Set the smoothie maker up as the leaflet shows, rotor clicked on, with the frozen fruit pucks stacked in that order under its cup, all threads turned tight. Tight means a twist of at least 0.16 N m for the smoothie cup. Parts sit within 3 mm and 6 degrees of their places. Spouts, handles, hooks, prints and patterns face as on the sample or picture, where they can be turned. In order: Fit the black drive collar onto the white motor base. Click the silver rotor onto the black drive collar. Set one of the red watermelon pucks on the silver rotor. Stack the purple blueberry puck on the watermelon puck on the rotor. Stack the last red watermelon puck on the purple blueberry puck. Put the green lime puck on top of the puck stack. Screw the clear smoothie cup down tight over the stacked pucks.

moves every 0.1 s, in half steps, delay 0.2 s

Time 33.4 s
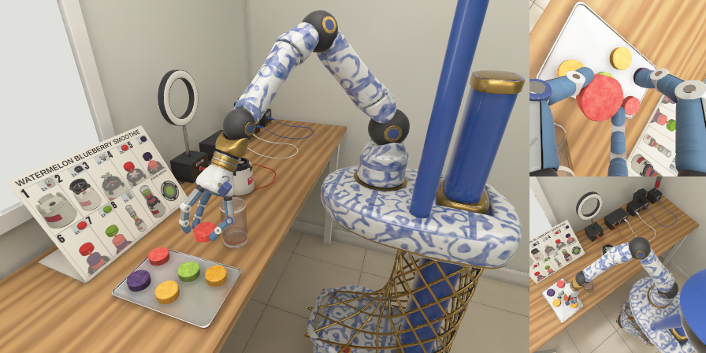C528 R462606389460582460410473535050t500463646i524514645m471518647e541510461

R508464602503522497500t500505499i503502501m503494499
R510468604503522497500t500504499i504503501m502494499
R511472605503524500500i504503501m501495499
R508478605503524500500t500503499i504502501e551480521
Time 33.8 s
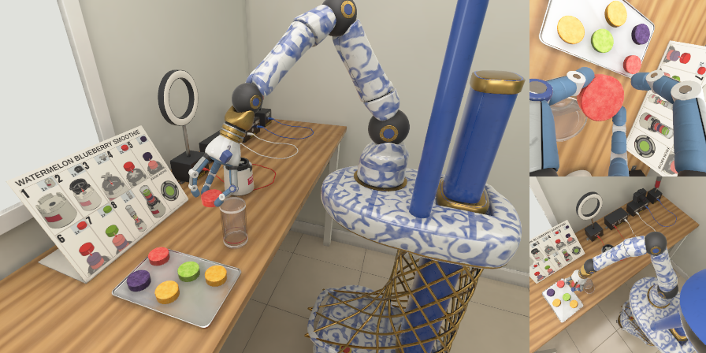C528 R463599408456584468416474547049t500463647i523513645m472519646e550504467

R509482607503524500500m501496500
R509488607501524499500m502497500
R511492605501522501500t500505499i498499499m506495498
R509496607501524501500t500506499i495497499m509493497
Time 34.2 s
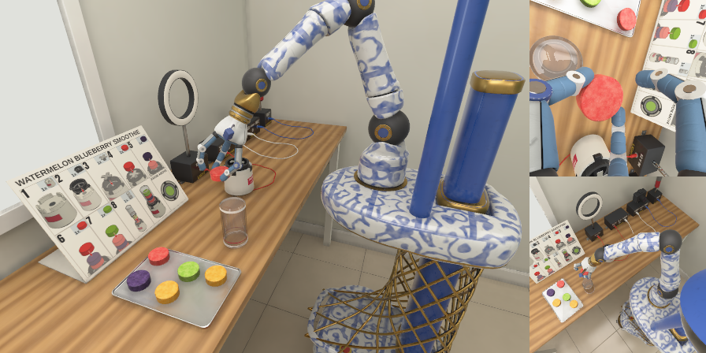C528 R465593435450584479427473563054t500462646i527516646m470518647e564499472

R509500607501524501500
R510504604501524504500i498499499m506493498
R511510605501524504500t500505499i501501500m503494499
R511516605501526504500i503502501m502495499
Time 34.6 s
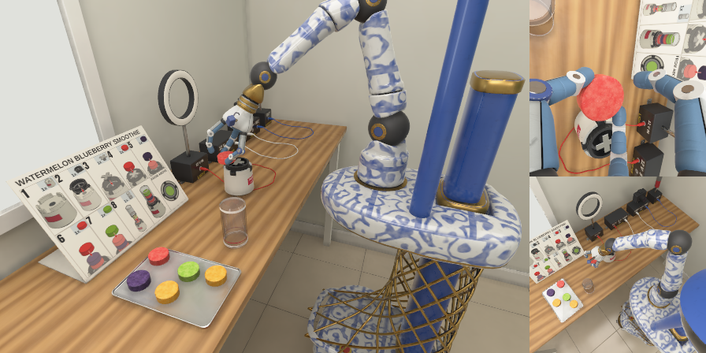C528 R467593458446583488440471574050t500462647i523513645m472519646e571498474

R511522603500526506500t500504499i503502501m501495499
R509530597501526507500t500503500i503502501
R509536588500526508500m501496500
R509540567498522507500m503496499
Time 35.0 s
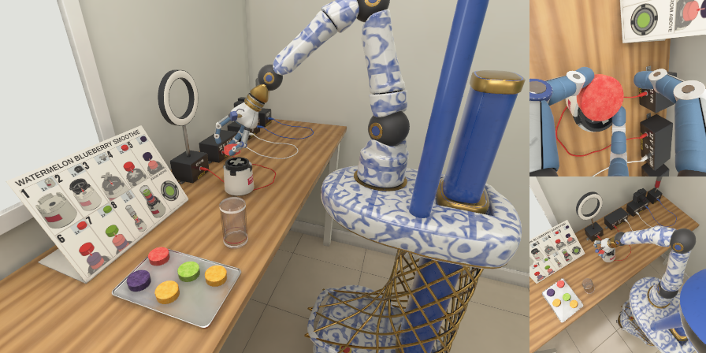C528 R469596479442581497454470583052t500462647i525515646m471519647e572498477

R506538546500520506500t500504499m503497499
R503532521501512504500t500503499i501500500
R501524504
R501514501m502497499
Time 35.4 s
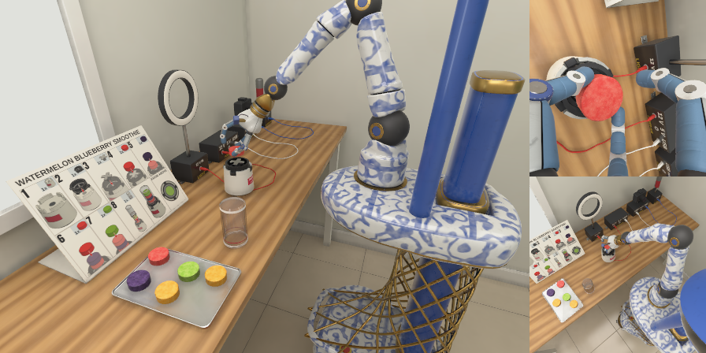C528 R470606495438578507472469591054t500462647i527516646m470518647e567500481

Rt500504499i499500500m504496499
Rt500505499i497498499m507494498
Rt500506499i496497499m508493498
R501500499i497498499m506494498
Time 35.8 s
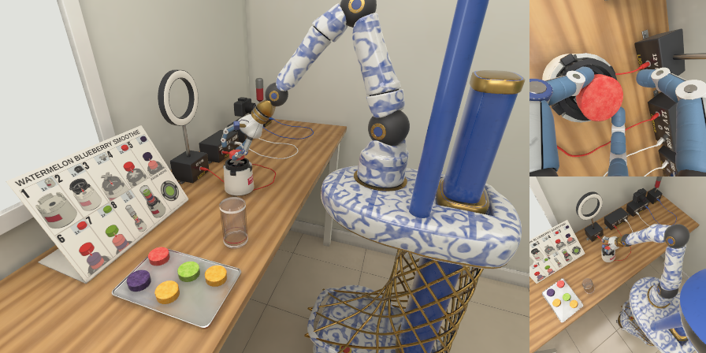C528 R470608496437577508472468591054t500462647i528516646m470518647e565501482

R499504499502502496500t500505499i499500500m504495499
R496506496502502493500t500504499i502501500m502496499
R496508496502500496500i503502501
R500512500t500503499m501496499
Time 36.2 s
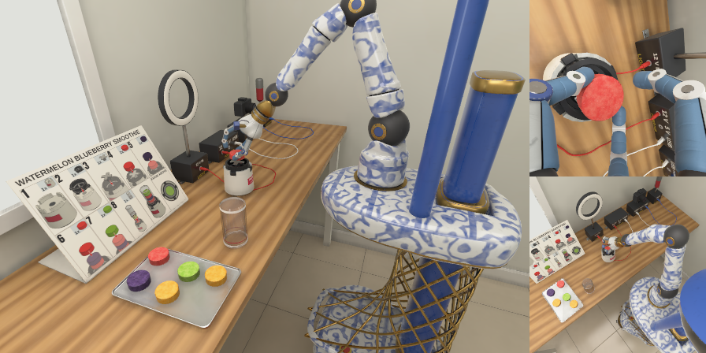C528 R470609496438578509472468591050t500462647i524514645m472518647e564501480

R501514501i502501501
R500512500m501497500
R500508500i499500500m504495499
Rt500505499i497498499m507494498
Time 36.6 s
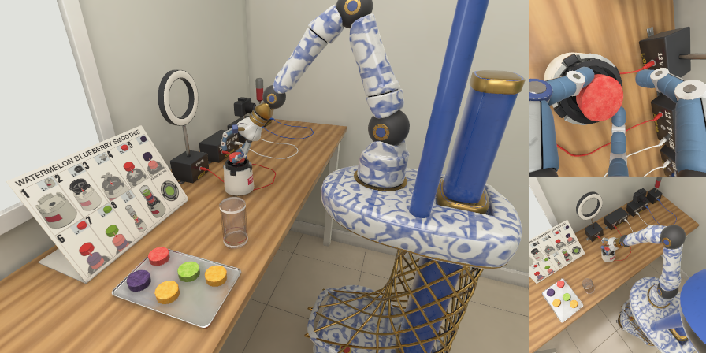C528 R470612495440579509472468590054t500462646i527516646m470518647e561502480

hold
Ri499499499m505495498
Rt500503499m503496499
R500500500500498500500t500501500i501501500m501499500
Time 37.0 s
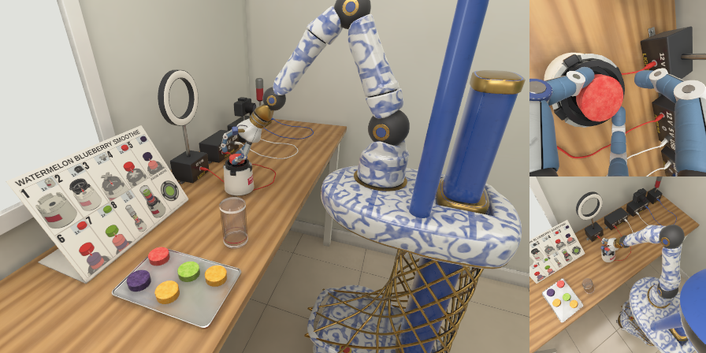C528 R470613495440579509472468590051t500463646i525514645m471519647e561502480

R500500500500496500500t500499500m499500500
Rt500499500i502501501m498500500
R500498500500498500500t500498500i503501501m498500500
R500496500t500497500i503502500m498501500
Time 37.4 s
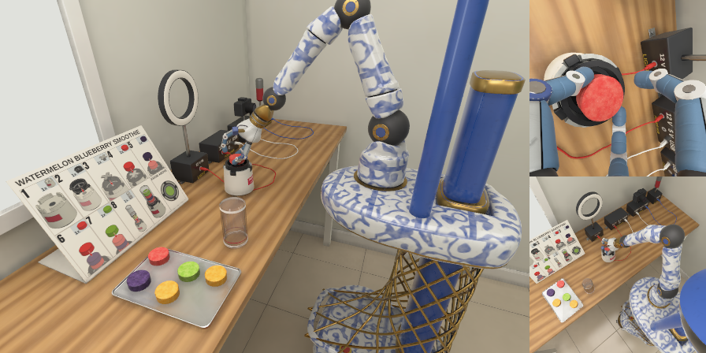C528 R470613495439579508470468590053t500462646i525515645m470519647e561502481

R500494500t500494500i507504500m494503500
R504484499t500489500i513508501m490505500
R504472496501496499500t500486500i517510501m486507500
R500464482500486494500t500483500i518511501m484508500
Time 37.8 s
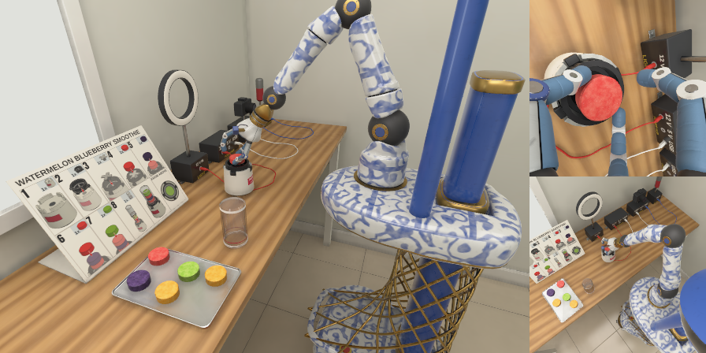C528 R470612495439579508470468590060t500458646i529517646m468520647e562502481

R490460461500478492500t500486500i515509500m486507500
R476466433501470489500t500493500
R460474407501462489500e484510515
R449484395499460490500
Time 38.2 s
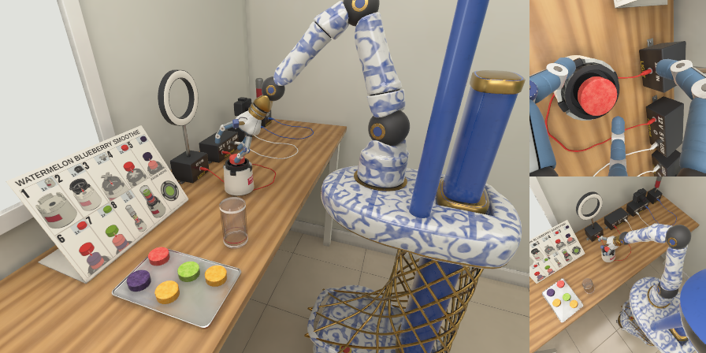C528 R470605491442581503461469586101t500439647i549528647m451529647e567500481

R447492392499462493500
R446500385498462494500
R446506385496462496500i501500500
R445510391496464498500
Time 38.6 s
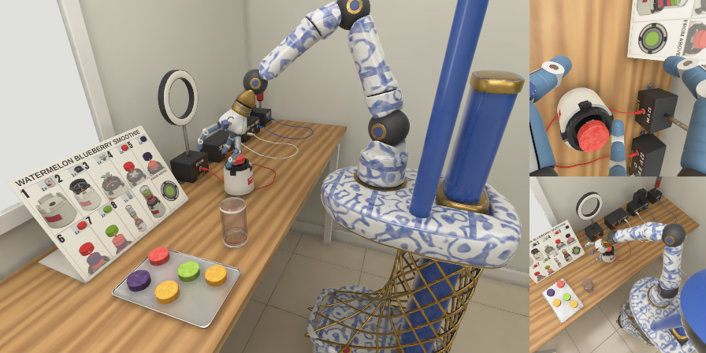C528 R460601468450585488436472571108t500438647i553531647m447531647e560503483

R445516391496464498500
R446520388496464501500
R445524391494466502500
R445528391493466504500e420574491
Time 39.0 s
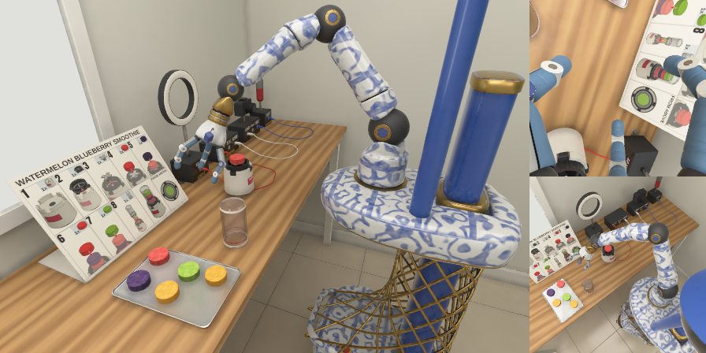C528 R448603443458587473417476551108t500438647i554531647m447531647e544512483

R447532392493466504500
R445536393493466507500
R447540395491466508500
R449544398490466509500
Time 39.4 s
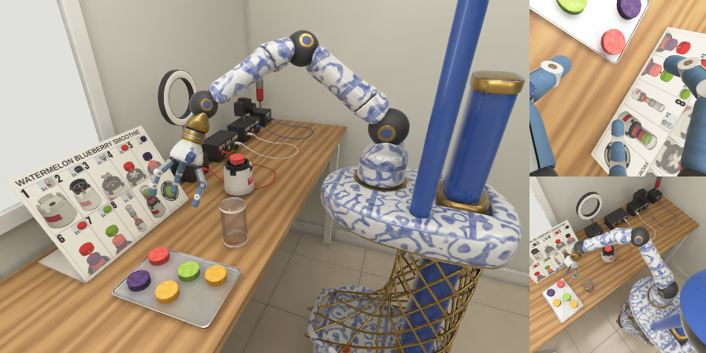C528 R437609418466585459407477528108t500438647i554531647m447531647e526528480

R454548407491468511500
R462544424491474511500
R471538443491478508500
R482528465493484507500
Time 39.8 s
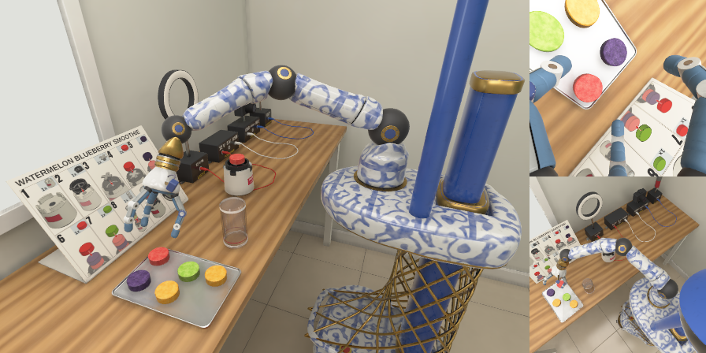C528 R425620393475580445404472503108t500438647i554531647m447531647e510554466

R490518482495492507500
R496508496498496504500
hold
hold
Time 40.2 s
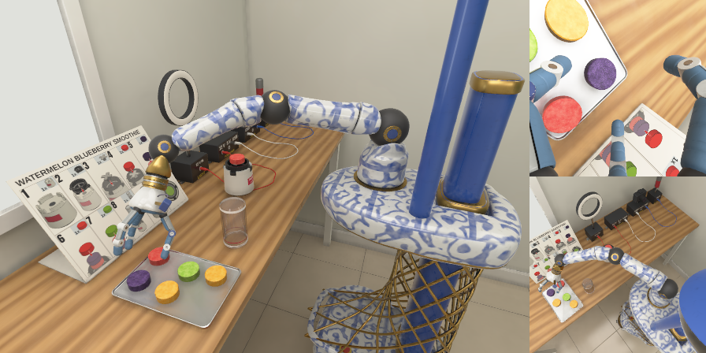C528 R422625386478576440405468495108t500438647i554531647m447531647e507562462

R500498500
R499500499t500503500i498499500m501499500
R496506490t500509500i493496500m506496500
R493516483t500512500i490495500m509495500
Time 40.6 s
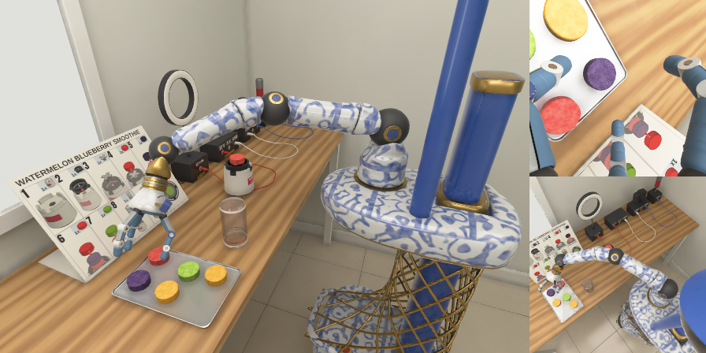C528 R422626386478576439406468494108t500438647i554531647m447531647e507563461

R488532471i490495500m509495500
R484544464t500506500i490494500m510495500
R488548471i490494500m510494500
R493544483t500504500i490494500m510494500
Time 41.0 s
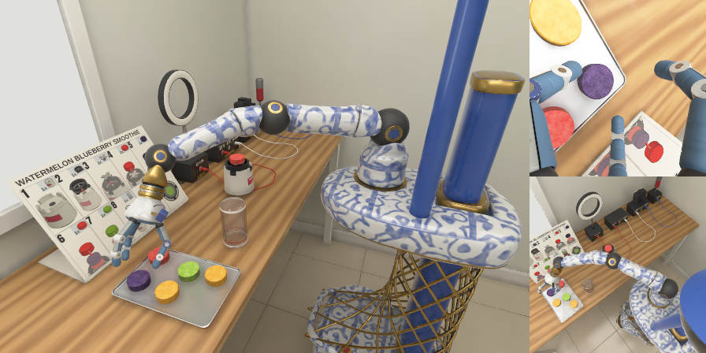C528 R420632380478576439405468494084t500450647i542525647m457525647e506571452

R496534493t500508500i495497500m510494500
R499524499t500512500i495497500m505497500
R500512500t500501499i498499499m502499499
Rt500504499i491495498m507496498
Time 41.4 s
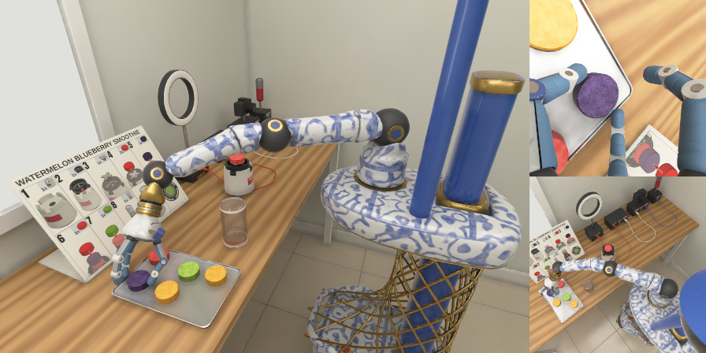C528 R419640378478576439405468494063t500458647i534520647m468519647e506578447

Rt500507498i487492496m513493496
Rt500512498i484491495m516491495
Rm512491496
Rt500512497i493496498m510488496
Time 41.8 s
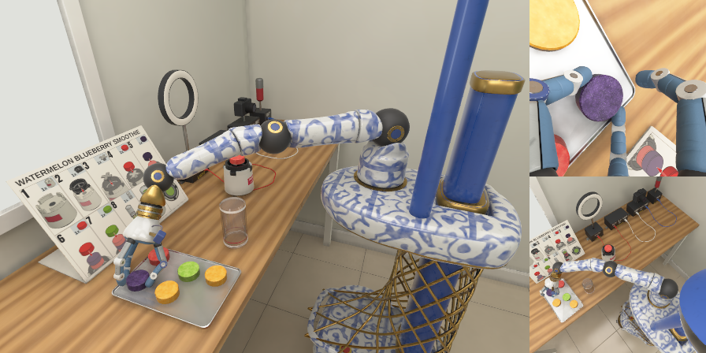C528 R418641378478576439405468494050t500461646i524514644m473518646e506579447

Rt500509498i500500501m504489498
R500486500t500506499i504502503m501490499
R501472501500502500500t500504499i506503503m499491499
R505454509501508499500t500504500i506503503m500493500
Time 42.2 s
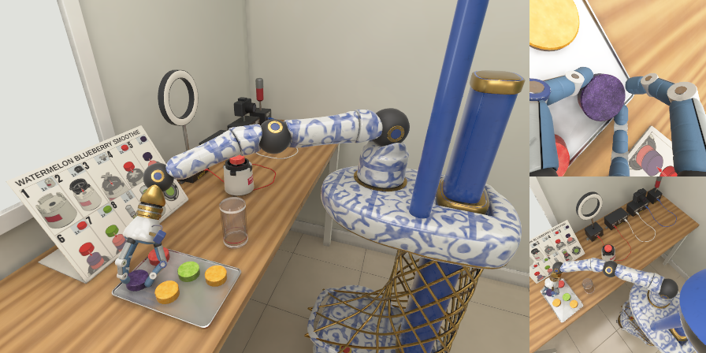C528 R418640378478576439405468494044t500461646i517510643m475518646e506578447

R509440519504514496500t500503500i505503502m501495500
R519432539506518495500t500503500i504503501m501496500e509412559
R528430561507524493500m502497499
R535436576506526492500t500502499i502501500
